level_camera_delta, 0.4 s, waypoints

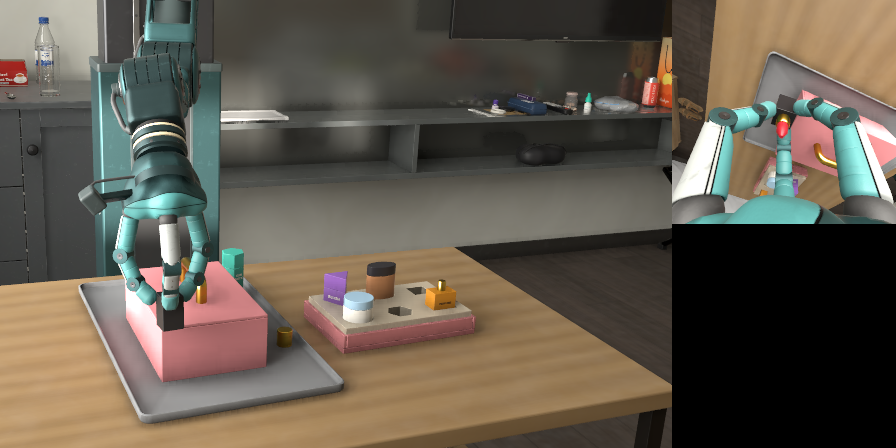R -173 383 962, 5 99 -9, -29 10 95, 24, tips 0 -19 152, 19 11 152, -18 11 152. Base. Camera 514, 1 29 96, 100 -5 0

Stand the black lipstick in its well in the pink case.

R591488584500451501485t500509496i486492493m512492494 B500500500
